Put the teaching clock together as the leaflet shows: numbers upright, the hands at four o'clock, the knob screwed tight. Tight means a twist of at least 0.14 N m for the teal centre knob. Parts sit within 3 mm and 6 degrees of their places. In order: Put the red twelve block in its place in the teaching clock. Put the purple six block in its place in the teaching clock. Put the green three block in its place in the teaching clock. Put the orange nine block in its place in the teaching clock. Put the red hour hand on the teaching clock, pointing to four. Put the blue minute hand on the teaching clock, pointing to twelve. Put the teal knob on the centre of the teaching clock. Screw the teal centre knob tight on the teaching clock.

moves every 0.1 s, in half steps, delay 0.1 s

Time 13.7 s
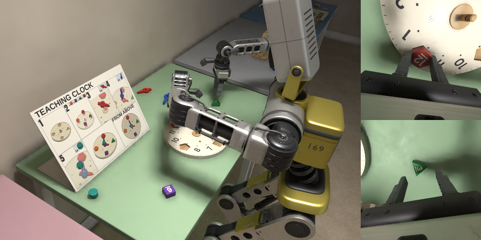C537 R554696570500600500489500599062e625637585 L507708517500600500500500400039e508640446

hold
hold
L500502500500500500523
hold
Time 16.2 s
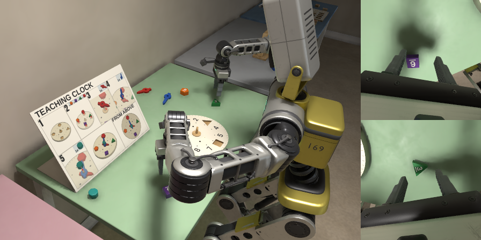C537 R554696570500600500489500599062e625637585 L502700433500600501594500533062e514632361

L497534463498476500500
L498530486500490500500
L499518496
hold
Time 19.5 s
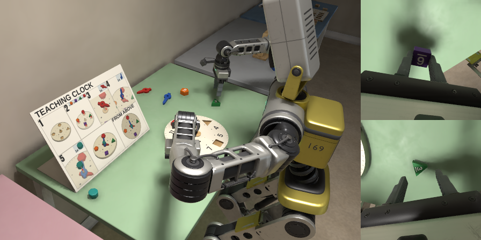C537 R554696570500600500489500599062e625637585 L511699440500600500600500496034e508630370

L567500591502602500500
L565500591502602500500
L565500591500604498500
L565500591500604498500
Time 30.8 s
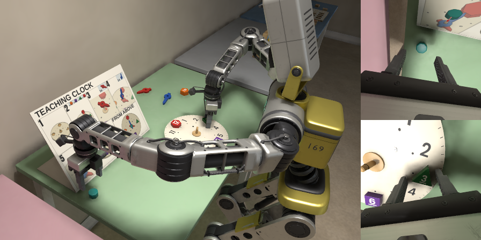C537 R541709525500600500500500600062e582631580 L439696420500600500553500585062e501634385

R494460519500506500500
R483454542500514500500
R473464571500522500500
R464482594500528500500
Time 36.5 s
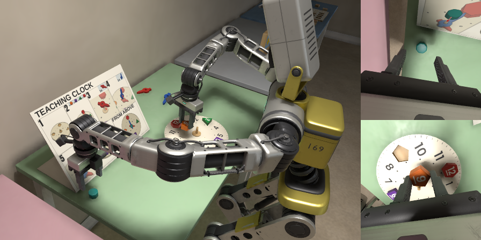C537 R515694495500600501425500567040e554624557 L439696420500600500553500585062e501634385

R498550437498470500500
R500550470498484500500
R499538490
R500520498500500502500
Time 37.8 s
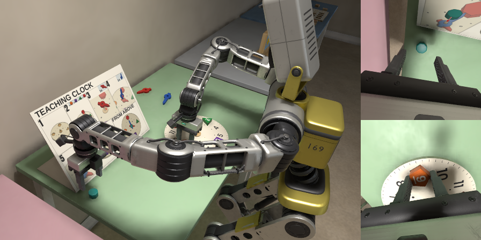C537 R515707484500600500415500552040e545632546 L439696420500600500553500585062e501634385

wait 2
R500504500
hold
R500504500500500500522
hold
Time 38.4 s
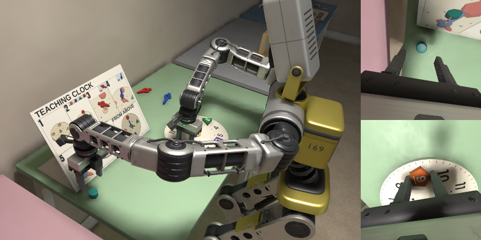C537 R515709484500600500415500552040e545633546 L439696420500600500553500585062e501634385

R500502500
hold
R500496500
R498480504
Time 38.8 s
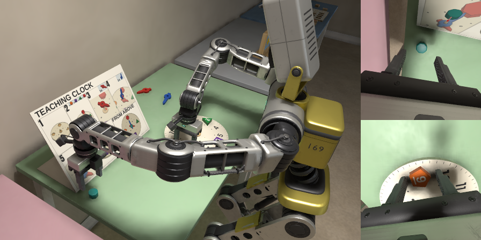C537 R515709484500600500415500552062e545633546 L439696420500600500553500585062e501634385

R495462509498502502500
R484456534494510503500
R472460565489518507500
R458476592487524510500e551494573
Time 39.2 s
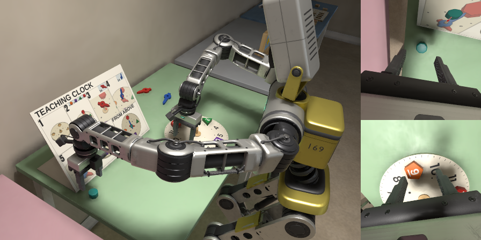C537 R511700491497600496419500558062e550629553 L439696420500600500553500585062e501634385

R448492606484528512500e557506574
R446500614484530514500e562514570
R445500616484532516500
R444498614486532516500
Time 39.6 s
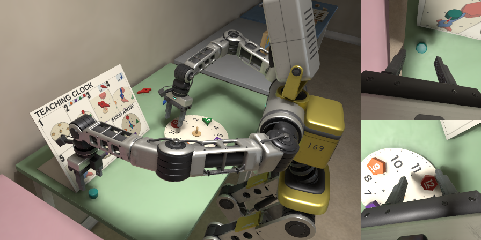C537 R501699512486598487431500572062e560631565 L439697420500600500553500585062e501634385

R443498616486530518500
R445500616488530519500
R445498618490532519500
R443498618491532521500
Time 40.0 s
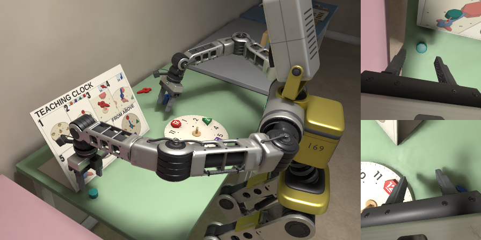C537 R489699538470594482450500587062e571636575 L439696420500600500553500585062e501634385

R443498618491532521500
R443498618491532521500
R443496620493530521500
R445498620495530522500
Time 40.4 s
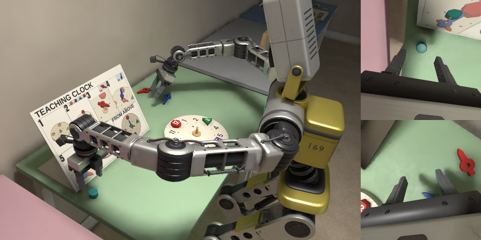C537 R477699564451586485472501596062e575641577 L439696420500600500553500585062e501634385

R446504614497530522500
R456524591500524518500
R468546563500518514500
R482548532499510508500
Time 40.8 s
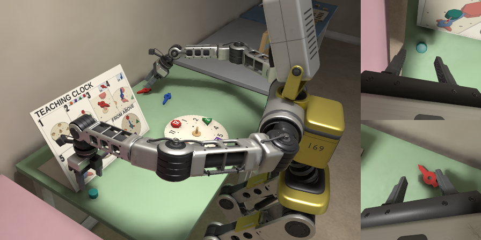C537 R467702587438578495491500600062e571647575 L439696420500600500553500585062e501634385

R493538509
R496518498
R498508498
hold
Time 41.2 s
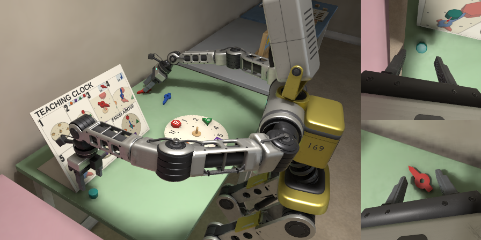C537 R466708590436577496494500600062e569652572 L439696420500600500553500585062e501634385

hold
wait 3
R500498498
hold
hold
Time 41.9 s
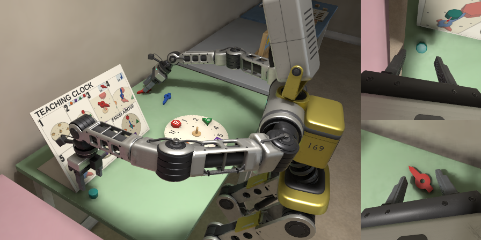C537 R466709589436577496494500600062e569652572 L439696420500600500553500585062e501634385

hold
R500508502500502500500
R502516502
R502518502
R500514500
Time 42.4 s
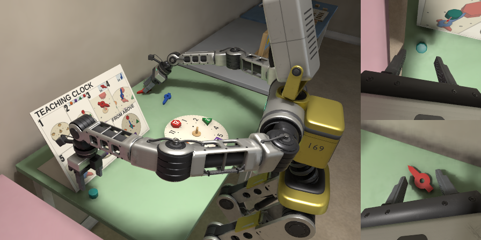C537 R466711590436577497495500600062e569653572 L439696420500600500553500585062e501634385

hold
R500504500
R500500500500500500468
R500500500
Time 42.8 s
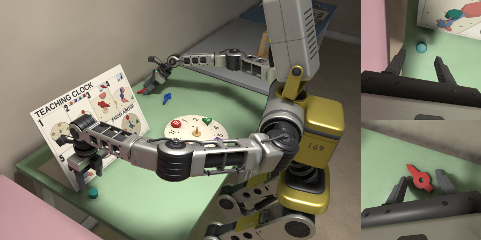C537 R466712590436577497495500600062e568654572 L439696420500600500553500585062e501634385

hold
hold
R500498500
R500484500500500500494
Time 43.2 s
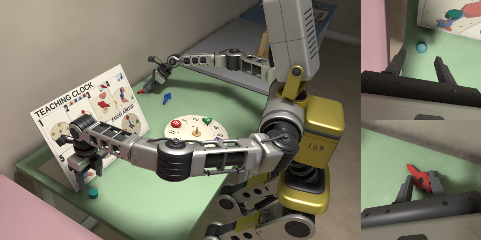C537 R466712590436577497495500600035e568654572 L439696420500600500553500585062e501634385

R500464500
R500440500e507462511
R500424500
R500434500
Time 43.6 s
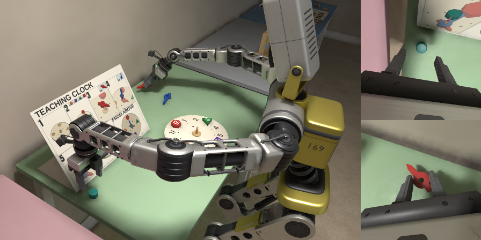C537 R466702590436577497495500600035e569649573 L439697420500600500553500585062e501634385

R500458500
R500480500
hold
hold
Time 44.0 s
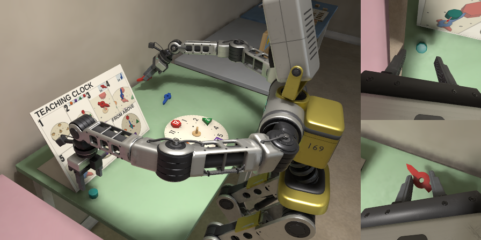C537 R466694590436577497495500600035e571644574 L439696420500600500553500585062e501634385

hold
hold
hold
R500502502
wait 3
R507500489500492500500
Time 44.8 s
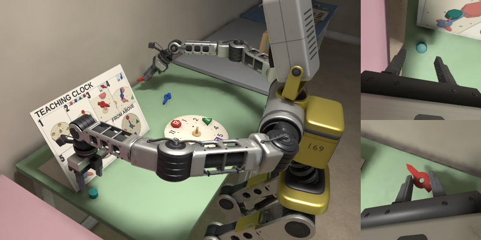C537 R466694590436577497495500600035e570644574 L439696420500600500553500585062e501634385

R515500476500478500500
R528500455500460500500
R539498432500440500500
R553500414500422500500
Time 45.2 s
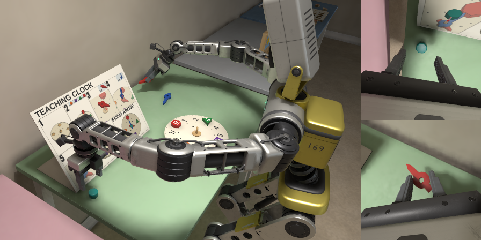C537 R469695585438577486479500598035e573645576 L439696420500600500553500585062e501634385

R563500401498410500500
R570500394498406500500
R572500394498404500500
R575500398500402500500
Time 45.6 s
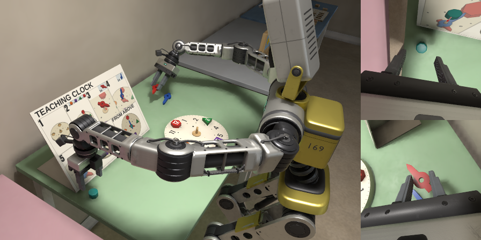C537 R484695561462577449420500560035e575649577 L439696420500600500553500585062e501634385

R575500400500402500500
R577500403498402498500e459496475
R576500407500402498500
R576498411500404498500
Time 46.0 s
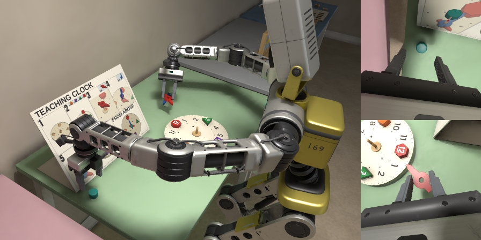C537 R498695543500577436400500500035e570649574 L439696420500600500553500585062e501634385

R575500413500404498500
R575500417500404500500
R571500418500404500500e453486458
R566500426500410498500e449460453
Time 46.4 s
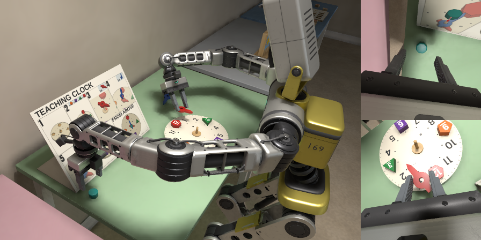C537 R514694524542577452425499434035e561649567 L439696420500600500553500585062e501634385

R557500432500418498500e452452450 Le500494502
R547502445500432500500e462458453 Le500492502
R535504458500448500500e469464458
R522510472500466500500e481480471
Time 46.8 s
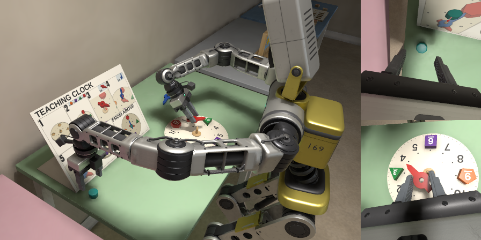C537 R528695508563577489483500401035e550639555 L439696420500600500553500585062e501633385

R510512485500482500500
R505508495500492500500
hold
hold
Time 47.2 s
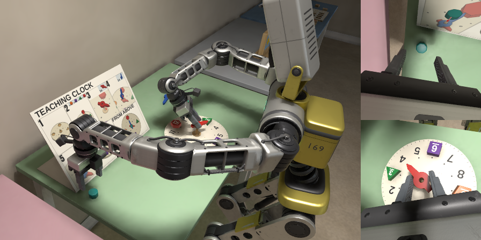C537 R530697505564577498496500400035e548638552 L439696420500600500553500585062e501633385

hold
R500504500
R498508498
R498512498
R500512500
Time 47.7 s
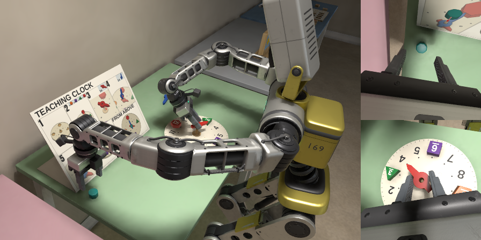C537 R530697505564577497496500400035e548639552 L439696420500600500553500585062e501633385

R500516500
R500520500
R500524500
R500526500
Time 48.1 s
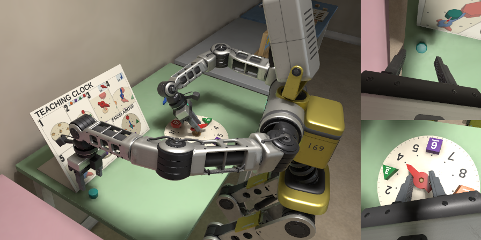C537 R530702505564577497496500400035e548642551 L439696420500600500553500585062e501633385

R500526500
R500522500
R500512500
hold
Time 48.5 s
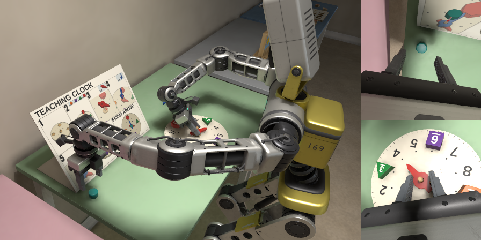C537 R530706505564577497496500400035e547644551 L439696420500600500553500585062e501633385

R500502500
hold
R500502500500500500527
hold
hold
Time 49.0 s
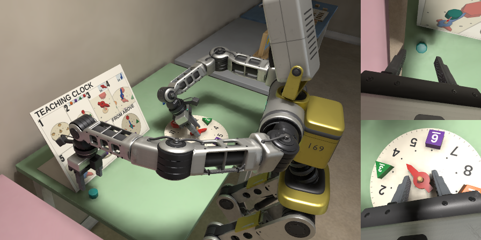C537 R530707505564577497496500400061e547644551 L439696420500600500553500585062e501633385

hold
R500496500
R500482500
R498466504500504500500
R492450515500512504500
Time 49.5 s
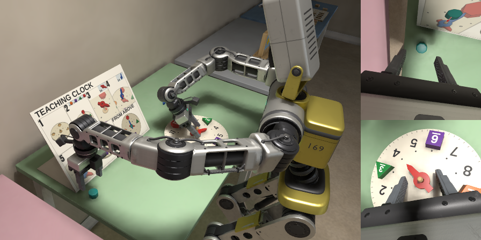C537 R530704505564577497495500400062e548642552 L439696420500600500553500585062e501633385

R484444528501522510500e528460538
R473464553504542517500e542466554
R460488576505558521500e558476566
R450500595509570523500
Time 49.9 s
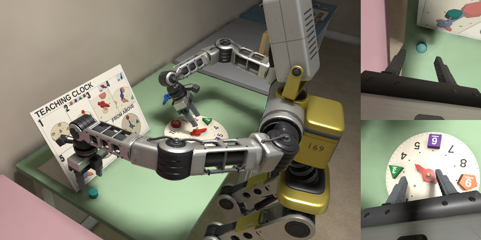C537 R526695511557581487477501403062e553637559 L439696420500600500553500585062e501633385

R447502602515576526500
R444504608519578525500
R444504610522578521500
R444504612526578517500
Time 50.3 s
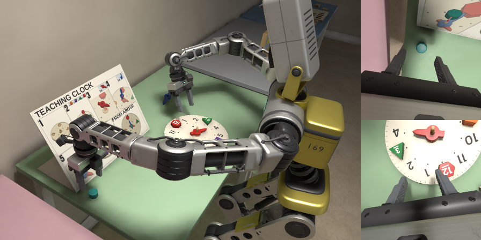C537 R514696536525593472424500435062e569634573 L439696420500600500553500585062e501633385

R447502614529576514500
R449502617529576510500e510484503
R452502613530574506500e493484493
R457508600528566501500
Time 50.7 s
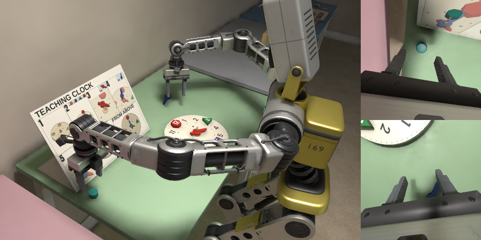C537 R502696562502599484401501489062e572631574 L439696420500600500553500585062e501633385

R466520582524556499500
R479544558516538498500
R488560533510520499500
R494556513504508500500
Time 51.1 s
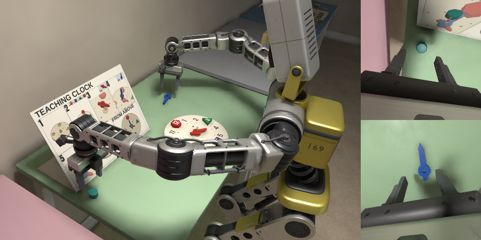C537 R496703578500600499403501525062e566635571 L439697420500600500553500585062e501633385

R498538502502502500500
R498518498
hold
hold
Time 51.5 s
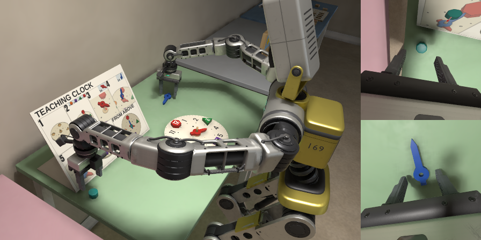C537 R496710579500600500404500528062e565637571 L439696420500600500553500585062e501633385

R500508500
R500514500
R498516500500498500500
R498514500
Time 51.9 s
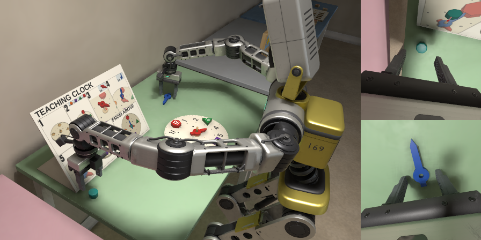C537 R496711579500600500404500527062e565638571 L439696420500600500553500585062e501633385

hold
hold
R500500500500500500468
hold
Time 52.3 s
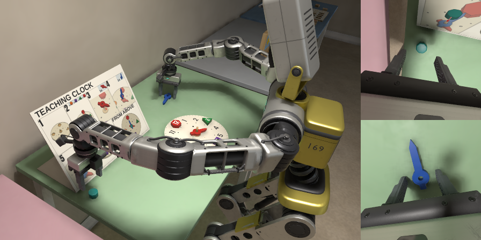C537 R495713579500600500404500527057e565639570 L439696420500600500553500585062e501633385

hold
hold
R500498500
R500484500500500500494
R500466500
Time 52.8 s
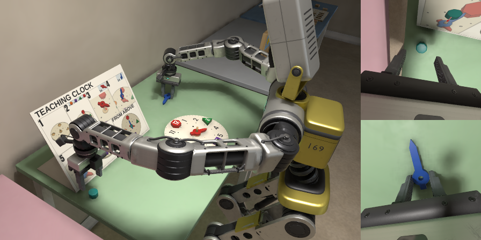C537 R495713579500600500404500527035e565639570 L439696420500600500553500585062e501633385

R500442500
R500426500
R500436500
R500458500
